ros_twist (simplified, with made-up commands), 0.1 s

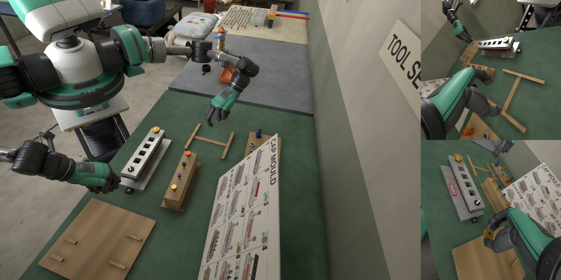R 474 -99 103, 0 0 -100, 24 97 0, 22, tips 15 27 124, 24 63 125, 7 65 125, -10 43 56, -22 42 51. L 436 366 134, -1 1 -100, 0 100 1, 63, tips 15 -8 125, 23 -85 126, 6 -86 126, -10 -40 66, -21 -39 59. Base. Camera 968 -104 702, -56 46 -70, 60 80 4

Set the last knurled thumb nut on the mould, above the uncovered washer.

right_twist: {linear: {x: -0.091, y: 0.216, z: 0.071}, angular: {x: 0.03, y: -0.04, z: 0.85}}
right_gripper: {position: 0.007}
right_thumb: {thumb_x: 0.000, thumb_y: 0.000, thumb_z: 0.000}
right_index: {index_x: 0.000, index_y: 0.000, index_z: 0.000}
right_middle: {middle_x: 0.000, middle_y: 0.000, middle_z: 0.000}
right_ring: {ring_x: 0.000, ring_y: 0.000, ring_z: 0.000}
right_little: {little_x: 0.000, little_y: 0.000, little_z: 0.000}
left_twist: {linear: {x: 0.000, y: 0.000, z: 0.000}, angular: {x: 0.00, y: 0.00, z: 0.00}}
left_gripper: {position: 0.063}
left_thumb: {thumb_x: 0.000, thumb_y: 0.000, thumb_z: 0.000}
left_index: {index_x: 0.000, index_y: 0.000, index_z: 0.000}
left_middle: {middle_x: 0.000, middle_y: 0.000, middle_z: 0.000}
left_ring: {ring_x: 0.000, ring_y: 0.000, ring_z: 0.000}
left_little: {little_x: 0.000, little_y: 0.000, little_z: 0.000}
cmd_vel: {linear: {x: 0.000, y: 0.000}, angular: {z: 0.00}}
